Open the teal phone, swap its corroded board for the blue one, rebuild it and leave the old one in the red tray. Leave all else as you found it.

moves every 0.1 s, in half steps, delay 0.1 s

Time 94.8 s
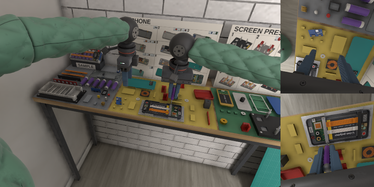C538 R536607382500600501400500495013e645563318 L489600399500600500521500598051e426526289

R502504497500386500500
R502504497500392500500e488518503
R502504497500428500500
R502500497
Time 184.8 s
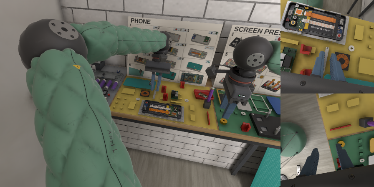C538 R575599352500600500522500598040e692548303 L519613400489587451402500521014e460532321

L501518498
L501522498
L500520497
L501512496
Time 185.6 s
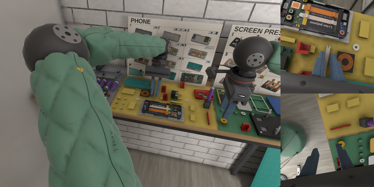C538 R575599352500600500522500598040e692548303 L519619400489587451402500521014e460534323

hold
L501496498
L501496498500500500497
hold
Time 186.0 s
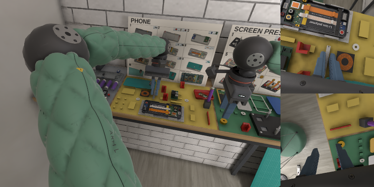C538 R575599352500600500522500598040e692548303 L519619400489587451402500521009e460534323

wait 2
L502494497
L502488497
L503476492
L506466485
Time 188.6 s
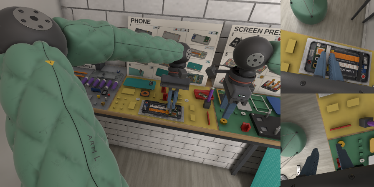C538 R575599352500600500522500598040e692548303 L534614373490587451402500521008e453526314

L500508493
L501506496
L501504498
hold
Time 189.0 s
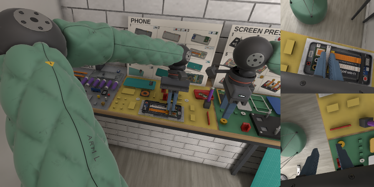C538 R575599352500600500522500598040e692548303 L534616372490587451402500521008e453527314

L501500498
hold
L501500498
L501500498
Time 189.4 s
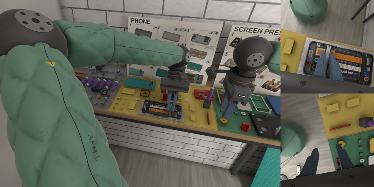C538 R575599352500600500522500598040e692548303 L534617372490587451402500521008e453527315

L502500497
hold
hold
hold
L500496497500500500504
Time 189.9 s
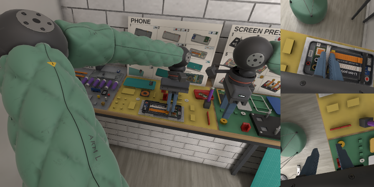C538 R575599352500600500522500598040e692548303 L534617372490587451402500521008e454527315

hold
hold
hold
R500498500 L502494497
R492500511 L501478498
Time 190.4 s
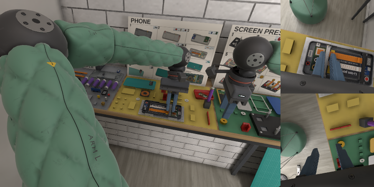C538 R575599353500600500522500598040e692548303 L534617372490587451402500521012e453527315

R482504524 L494460501503502500500e503502502
R466508545 L467456517514512495500e481504488
R457514563 L439462534524524491500e459508474
R461518578 L423466542531530489500e447514467
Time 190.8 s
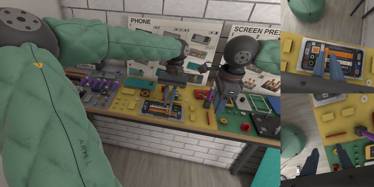C538 R570601360500600500522500598040e686550306 L529610375489590458404501527012e450526312

R473522585502500501490 L419472544531532489500
R489522587 L423474545530538487500
R503524582e451532521 L431476541527544488539
R511520561 L443482532518554489500
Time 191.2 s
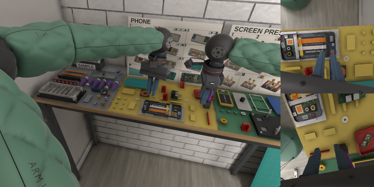C538 R565606379500600499522501598030e674555311 L512605385491598481414502552012e436529302

R516514535 L453486525510566490500
R514506515 L460486520504572491500
L460486520503572492500e481534498
L457486520504572491500
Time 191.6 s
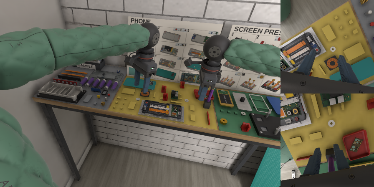C538 R567609386500600500522500598030e671557313 L500602392493599493455503589051e426536296

L459488521504570491500
L459488521504570491500
L461490521506566492500
L471490515505552494500
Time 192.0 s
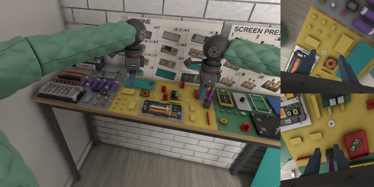C538 R567609386500600500522500598030e671557313 L492601396497600498499502600051e422541293

L481492508504536495500
L490494503501518498500
L498496499
hold
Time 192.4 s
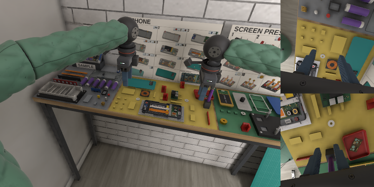C538 R567609386500600500522500598030e671557313 L489600399500600500522500598051e420543292

hold
R519498495500500500494
R537500491
R546502489e526508495
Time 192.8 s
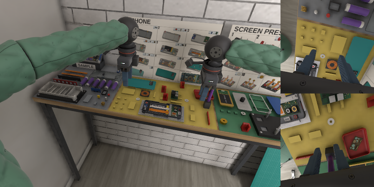C538 R570609386500600500522500598025e673557312 L489600399500600500521500598051e420543292

R538502489
R523498493
R507498498500500500476
hold
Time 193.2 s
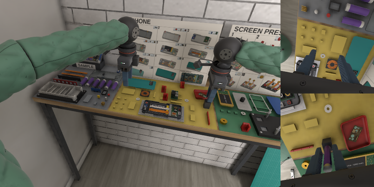C538 R576610384500600500522500598015e680557310 L489600399500600500521500598051e419543292

hold
hold
hold
R502492497
R502486497
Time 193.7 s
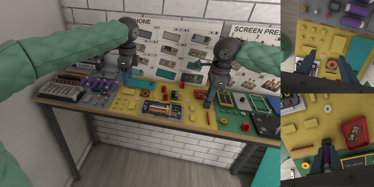C538 R576610384500600500522500598013e680557310 L489600399500600500521500598051e420543292

R501478496
R501470496
R501464498
R500462497500496500500
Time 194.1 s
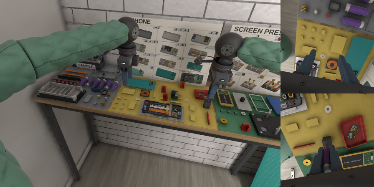C538 R576605384500600500522500598013e680556310 L489600399500600500521500598051e420543292

R492468494500480500500
R478474489500460500500e472498507
R450486477500434500500e455506513
R424492465500410500500e440516520
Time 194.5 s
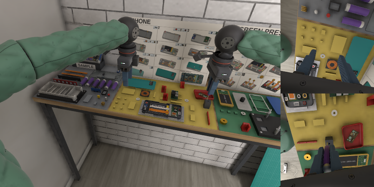C538 R573600383500600500501500600013e678553310 L489600399500600500521500598051e420543292

R409498458501396498500e430522522 Le508508513
R409496458502392501500e426522522
R411500458500392500500e425526519
R413500459500390500500e424526518
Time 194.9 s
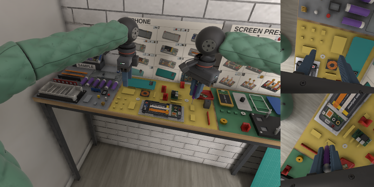C538 R551600374500600500424500565013e662556314 L489600399500600500521500598051e419544292

R418504463502394501500e425526516
R424508465500402503500e432528514
R443518472499428502500e444528511
R465524481500454500500
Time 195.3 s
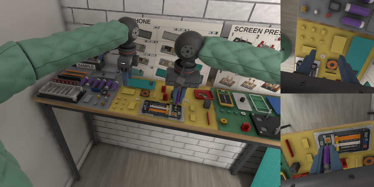C538 R536602368500600500400500506013e653559316 L489600399500600500521500598051e419544292

R486516492502478501500
hold
hold
R501496496
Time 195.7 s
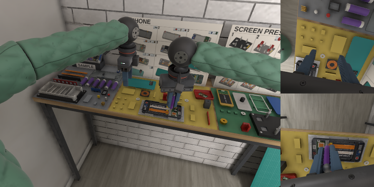C538 R533605367500600500400500492013e649561317 L489600399500600500521500598051e420544292

hold
hold
R502504497498518499500
R502508497498532499500
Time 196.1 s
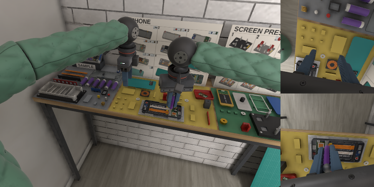C538 R532605366500600500400500493013e649561317 L489600399500600500521500598051e419544292

R501508498500522500500
R501502498500508500500
R502498497
hold
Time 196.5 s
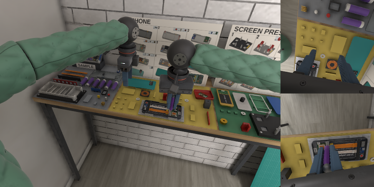C538 R533607366500600499400500507013e649562317 L489600399500600500521500598051e419544292

hold
R501496498
R500496497
hold
R501498496
hold
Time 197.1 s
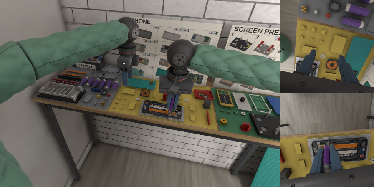C538 R532607366500600499400500507013e649562317 L489600399500600500521500598051e419544292

R504498495
R504498498
hold
R501498498
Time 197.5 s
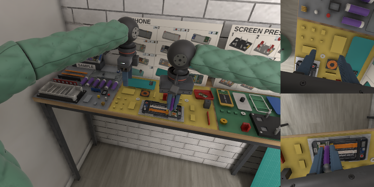C538 R533607366500600499400500507013e649562317 L489600399500600500521500598051e419544292

R500500497
R500502497
R501504498
hold
hold
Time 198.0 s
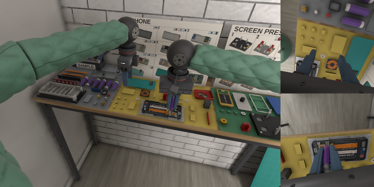C538 R533607366500600499400500507013e649563317 L489600399500600500521500598051e420544292

R501504498500546500500e493502500
R502504497502590501500
R502504497503608500500e490494500
R501504498500612500500
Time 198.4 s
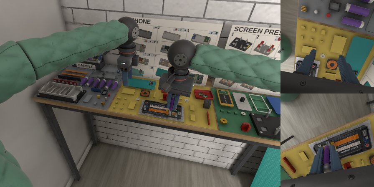C538 R533607366499600500412500547013e649561317 L489600399500600500521500598051e420544292

R501504498498612499500e486492499
R501504498500610500500
R502504497501612498500e490486497
R502504497500612500500
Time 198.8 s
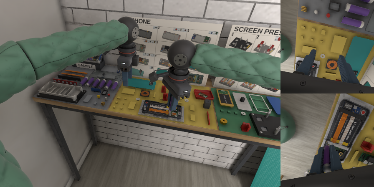C538 R533607366500600500475500597013e649557316 L489600399500600500521500598051e420544292

R501504498500610500500e486490499
R501504498500612500500
R501504498500610500500e484488498
R501504498500610500500
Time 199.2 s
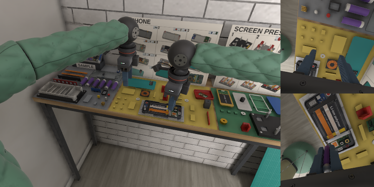C538 R533607366499600500554500584013e649553315 L489600399500600500521500598051e420544292

R501504498500610500500e482484497
R501504498500612500500
R502504497501612498500e482484497
R502504497501610498500e481480495
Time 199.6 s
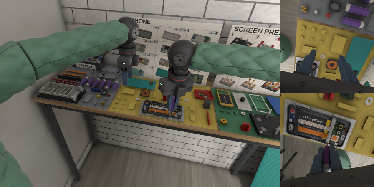C538 R533607366499600500598501519013e648547314 L489600399500600500521500598051e420544292

R502504497500612500500
R502504497500612500500e479480494
R501504498500610500500
R501504498500610500500e473478492
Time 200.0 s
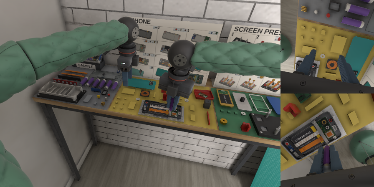C538 R533607366500600500581501441013e647540311 L489600399500600500521500598051e420544292

R501504498500612500500
R502504497501610498500e472476491
R502504497501612498500
R502504497500602500500e470476490
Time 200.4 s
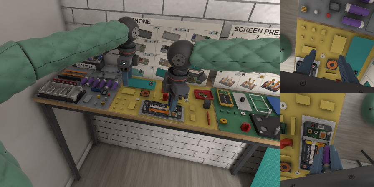C538 R533607366500600500512500401013e644532308 L489600399500600500521500598051e420544292

R501502498500564500500
R501498498501524498500
R502494497
R502488497500494500500
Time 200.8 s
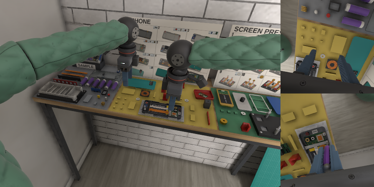C538 R532607366501600500473500404013e642526306 L489600399500600500521500598051e420544292

R502488497500454500500
R502492497500410500500e503546522
R501496498499390502500e503554525
R501496498500386500500
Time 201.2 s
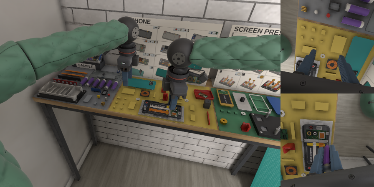C538 R533606366501600500517500402013e644529307 L489600399500600500521500598051e420544292

R501498498500384500500e501554521
R501496496500386500500
R502496497500386500500e498550519
R502496497500384500500
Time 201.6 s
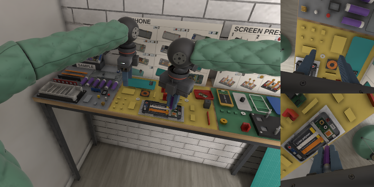C538 R533606366500600500585500448013e647538311 L489600399500600500521500598051e419544292

R501496498500386500500e494544515
R500498497500388500500
R501496498500390500500e490540513
R501496498500390500500
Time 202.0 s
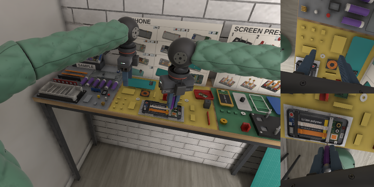C538 R533606366500600500593500538013e649547314 L489600399500600500521500598051e419544292

R502496497500390500500e490534510
R501498496500392500500
R500496497500392500500e488534509
R501496498500390500500
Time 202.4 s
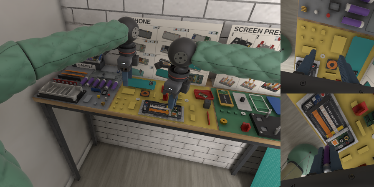C538 R533605366500600500545500589013e649551315 L489600399500600500521500598051e419544292

R501496498500390500500e490532507
R501496498502392501500
R500496497502392501500e487528508
R501498496500390500500
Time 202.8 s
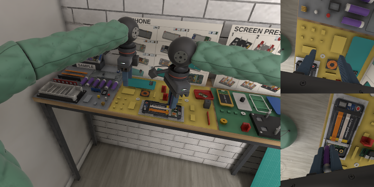C538 R533605367499600500466500594013e649556316 L489600399500600500521500598051e419544292

R501494496501388498500e486524505
R502496497500390500500
R501496498500410500500e484520505
R501498498500448500500
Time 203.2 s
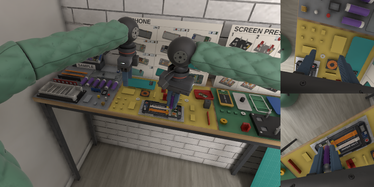C538 R533605366500600499408500540013e649560317 L489600399500600500521500598051e419544292

hold
hold
hold
R502502497502498501500
R502508497
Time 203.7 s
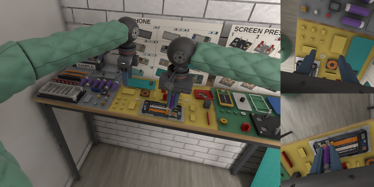C538 R532605366500600500404500527013e649561317 L489600399500600500521500598051e419544292

R502508497500498500500
R501502498
hold
hold
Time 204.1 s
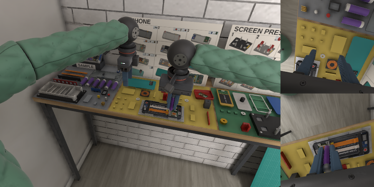C538 R533607366500600500403500526013e649562317 L489600399500600500521500598051e419544292

R501496498
R500496497
R501496496
R502496494
R504496495
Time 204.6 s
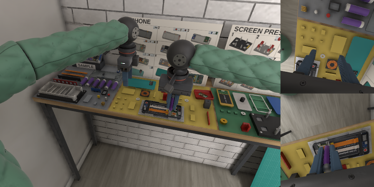C538 R532607366500600500403500526013e649562317 L489600399500600500521500598051e419544292

R504496498
hold
R501496498
hold
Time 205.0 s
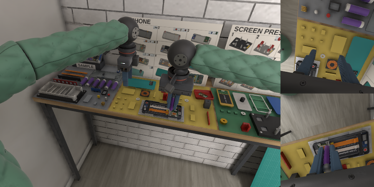C538 R533607366500600500403500526013e649562317 L489600399500600500521500598051e419544292

R500498497
R500500497
R501502498
R502502497
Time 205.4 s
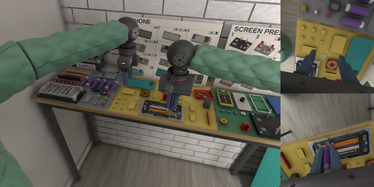C538 R533607366500600500403500526013e649562317 L489600399500600500521500598051e419544292

hold
hold
R501502498500546500500e490502500
R501504498500590500500
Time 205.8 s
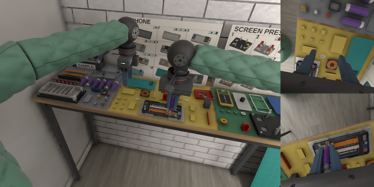C538 R533607366500600500404500529013e649562317 L489600399500600500521500598051e419544292

R502504497500610500500e487494500
R502504497500612500500
R501504498500610500500e488492499
R501504498498610499500
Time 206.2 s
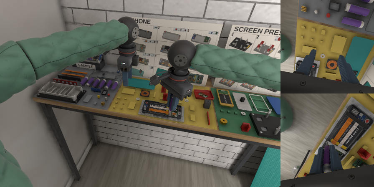C538 R533607366499600500463500593013e649558316 L489600399500600500521500598051e420544292

R501504498498612499500e486492499
R502504497500610500500
R502504497500612500500e488490499
R501504496500612500500
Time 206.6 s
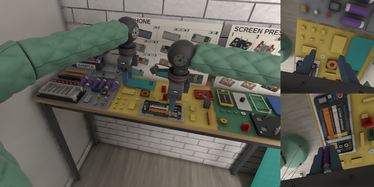C538 R533607366499600500534500594013e649555316 L489600399500600500521500598051e420544292

R501504496498610499500e481488498
R500504497500610500500
R502504497500610500500e484486498
R502504497500612500500
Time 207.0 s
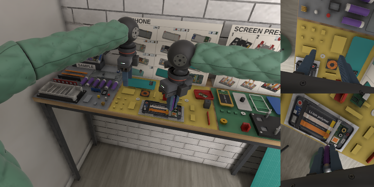C538 R533607366500600500592500540013e649550314 L489600399500600500521500598051e420544292

R501504498500610500500e482486497
R500504497500610500500
R500504497500612500500e479480494
R502504497500616500500
